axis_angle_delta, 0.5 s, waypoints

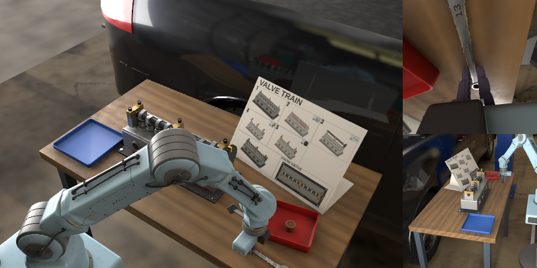R 435 -385 13, 0 0 -100, -100 6 0, 12. Base. Camera -224 -666 1030, 63 44 -64, 57 -82 0

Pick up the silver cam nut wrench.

position: 0.1 0.0 2.0; rotation: -0.20 0.38 0.90 1.1; gripper: 0.0
base: 0.0 0.0 0.0
